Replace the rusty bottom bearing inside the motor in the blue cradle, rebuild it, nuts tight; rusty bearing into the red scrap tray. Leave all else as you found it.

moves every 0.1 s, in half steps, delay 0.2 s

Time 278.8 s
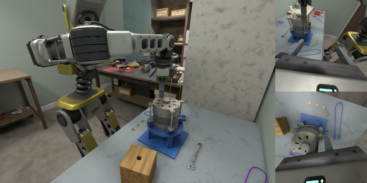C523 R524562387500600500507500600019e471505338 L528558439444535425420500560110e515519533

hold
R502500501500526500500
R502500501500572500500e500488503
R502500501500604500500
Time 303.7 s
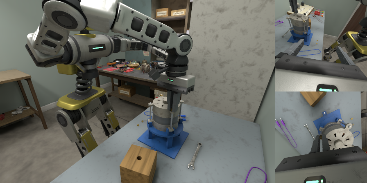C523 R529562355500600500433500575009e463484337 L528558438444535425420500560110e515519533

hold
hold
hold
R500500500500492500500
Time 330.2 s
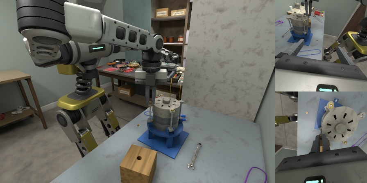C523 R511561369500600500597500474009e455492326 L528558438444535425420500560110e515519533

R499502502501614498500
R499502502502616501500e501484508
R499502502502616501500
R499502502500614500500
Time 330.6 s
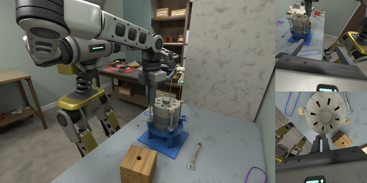C523 R511562369500600500544500410009e454489327 L528558439444535425420500560110e515519533

R499502502502614501500e501476514
R499502502502614501500
R499502502500614500500
R497502503500614500500
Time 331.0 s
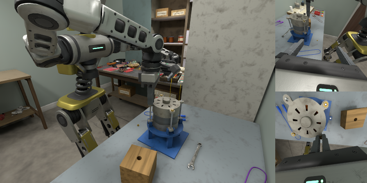C523 R511562368500600500470500404009e454484329 L528558438444535425420500560110e515519533

R497502503502614501500
R497502503502614501500
R497502503502612501500e502488510
R497502503502612501500
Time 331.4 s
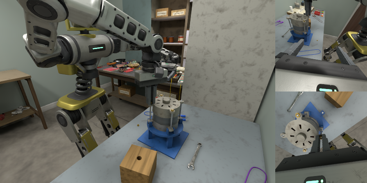C523 R511562368500600500404500470009e454479332 L528558438444535425420500560110e515519533

R499502504502606501500
R499502504500566500500
R499502504500524500500
hold
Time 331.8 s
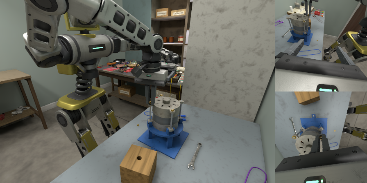C523 R510562368500600500412500547009e454476335 L528558438444535425420500560110e515519533

hold
R500502503502498501510
hold
hold
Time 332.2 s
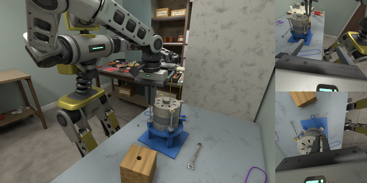C523 R510562368500600500414501551009e454475336 L528558438444535425420500560110e515519533

hold
R500500500500490500500
R500500500500450500500
R500500500500408500500
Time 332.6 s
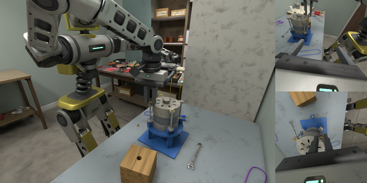C523 R510562369500600500413500550019e455475335 L528558439444535425420500560110e515519533

R500500500500390500500
R500500500500386500500
R500500500500384500500
R500500500500384500500
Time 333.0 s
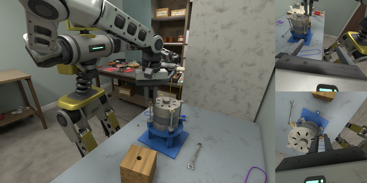C523 R510562369500600500401500485019e455479332 L528558439444535425420500560110e515519533

R500500500500384500500
R500500500501384498500
R500500500501386498500e499516492
R500500500500386500500
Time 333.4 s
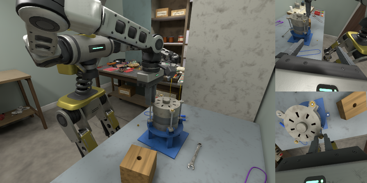C523 R510562369500600500448500414019e455485329 L528558439444535425420500560110e515519533

R502498501500384500500
R500500500500384500500
R500500500500384500500e500512494
R500500500500384500500
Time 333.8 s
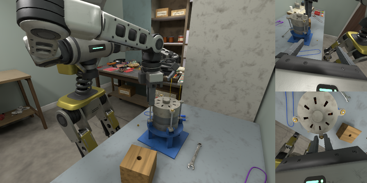C523 R511562369500600500522500402019e455489327 L528558439444535425420500560110e515519533

R500500500500384500500
R500500500500384500500
R500500500500384500500e498510496
R500500500500386500500
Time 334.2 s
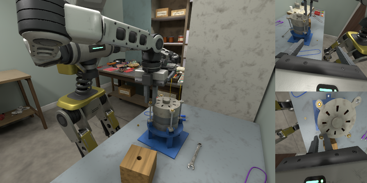C523 R510562369500600500593500464019e455492326 L528558439444535425420500560110e515519533

R500500500500386500500
R500500500500384500500
R500500500500384500500e500508497
R500502500500384500500
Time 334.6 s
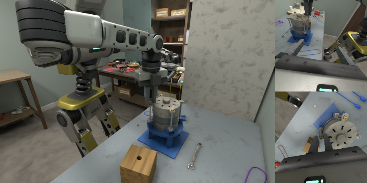C523 R511562369500600500588500548019e455495325 L528558439444535425420500560110e515519533

R500500500500384500500
R500500500500392500481
R500500500500432500500
hold
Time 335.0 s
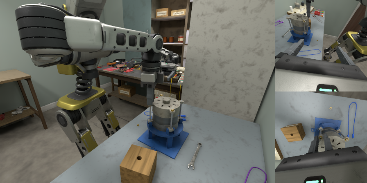C523 R511562369500600500520500598016e455498324 L528558439444535425420500560110e515519533

hold
R500500503500508500500
R500500503500550500500e500488503
R500500503500592500500
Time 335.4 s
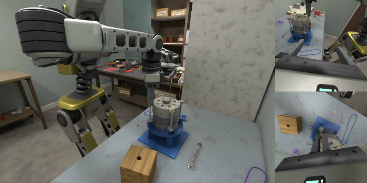C523 R510562369500600500500500600009e455499323 L528558438444535425420500560110e515519533

R500500503500612500500
R500500503503616500500e499490502
R500500503501616498500
R500500503500616500500
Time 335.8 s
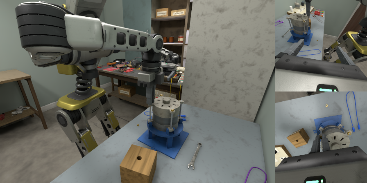C523 R510562369500600500563500578009e455497324 L528558438444535425420500560110e515519533

R500500503500616500500e500484506
R499500502500616500500
R499500502500616500500
R499500502501616498500e499486504
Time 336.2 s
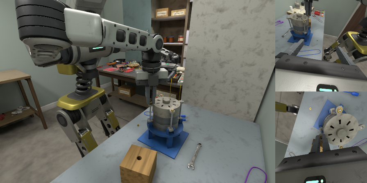C523 R511562369500600499600500501009e455494325 L528558438444535425420500560110e515519533

R499500502501616498500
R499500502502614501500
R499500502502614501500e501482508
R499500502500616500500
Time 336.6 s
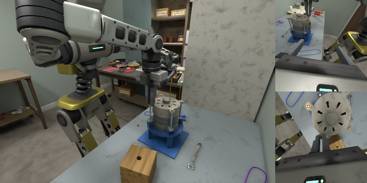C523 R511562369500600500565500424009e454491326 L528558438444535425420500560110e515519533

R499500502500616500500
R499500502502616501500
R497500503502616501500e501478511
R497500503500616500500
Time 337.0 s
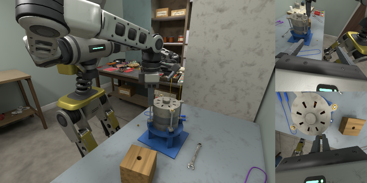C523 R511562369500600500484500401009e454488327 L528558438444535425420500560110e515519533

R497500503500616500500
R499500504502616501500
R499500504502614501500e503478515
R499500504500614500500
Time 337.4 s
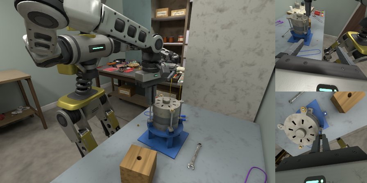C523 R511562368500600500414500449009e454483330 L528558438444535425420500560110e515519533

R499500504500616500500
R499500504502608501500
R500500503503566500500
R500500503501524498500
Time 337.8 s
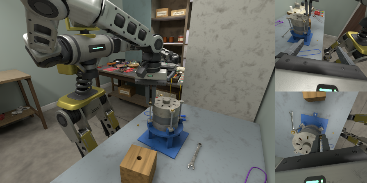C523 R511562368500600499405500532009e455478333 L528558438444535425420500560110e515519533

hold
hold
R500500503502498501510
hold
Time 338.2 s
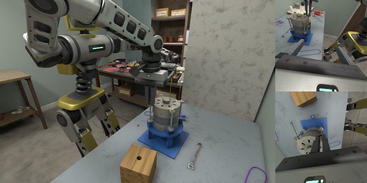C523 R510562368500600500414500551009e455477334 L528558438444535425420500560110e515519533

hold
hold
R500500500500492500500
R500500500500452500500
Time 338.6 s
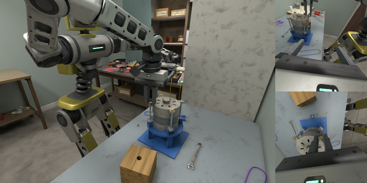C523 R511562369500600500414500550019e455477334 L528558439444535425420500560110e515519533

R500500500500408500500e499514489
R500500500500388500500
R500500500500386500500
R500500500501384498500
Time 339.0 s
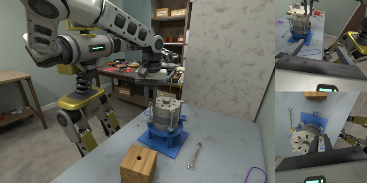C523 R510562369500600500400500506019e455479333 L528558439444535425420500560110e515519533

R500502500501384498500
R500502500500384500500
R500500500498384499500e501516493
R500500500498384499500
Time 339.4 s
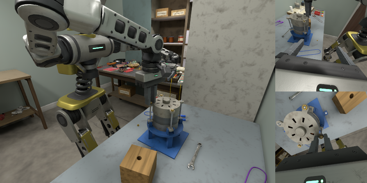C523 R510562369500600501424500436019e454484329 L528558439444535425420500560110e515519533

R500500500500386500500
R500500500500386500500
R500500500500384500500e500512494
R500500500500384500500
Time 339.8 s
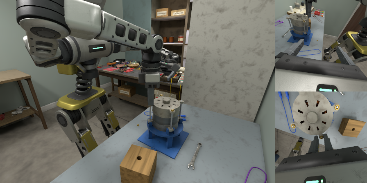C523 R511562369500600500511500401019e455488327 L528558439444535425420500560110e515519533

R500500500500384500500
R500500500500384500500
R500500500500384500500e501514496
R500500500500384500500
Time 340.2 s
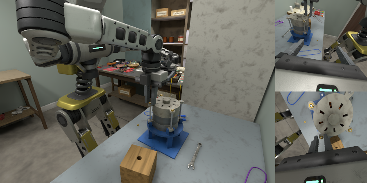C523 R510562369500600500583500445019e455492326 L528558439444535425420500560110e515519533

R500500500500386500500
R500500500500386500500e500510497
R500500500500384500500
R500500500500384500500
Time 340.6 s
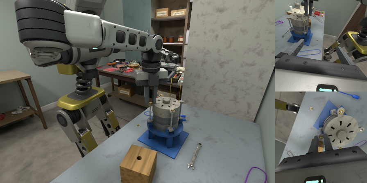C523 R510562369500600500596500528019e455495324 L528558439444535425420500560110e515519533

R500500500500384500500
R500500500500384500500e501508498
R500500500500392500481
R500500500500432500500
